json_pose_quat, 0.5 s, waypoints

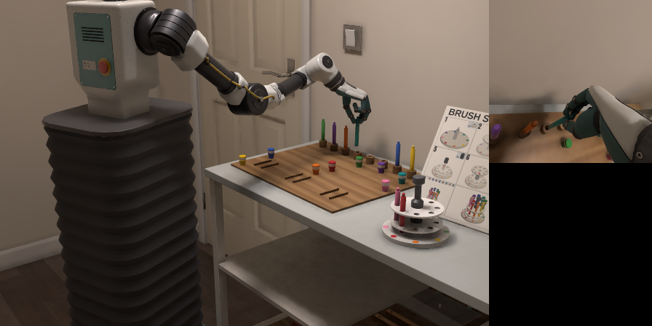R 632 -427 147, 6 -9 -99, 57 -82 11, 5, tips 15 37 124, 24 57 126, 6 56 125, -10 40 63, -21 39 58. Base. Camera -1239 -1280 691, 77 54 -32, 57 -82 -3
{"arm": {"position": [0.632, -0.427, 0.147], "rotation": [0.050, 0.952, 0.300, 0.018], "gripper": 0.005, "thumb": [0.015, 0.037, 0.124], "index": [0.024, 0.057, 0.126], "middle": [0.006, 0.056, 0.125], "ring": [-0.010, 0.040, 0.063], "little": [-0.021, 0.039, 0.058]}, "base": [0.000, 0.000, 0.000]}

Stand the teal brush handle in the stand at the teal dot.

{"arm": {"position": [0.606, -0.406, 0.171], "rotation": [0.050, 0.941, 0.335, 0.021], "gripper": 0.000, "thumb": [0.016, 0.048, 0.121], "index": [0.023, 0.051, 0.123], "middle": [0.006, 0.050, 0.122], "ring": [-0.010, 0.040, 0.059], "little": [-0.021, 0.039, 0.053]}}
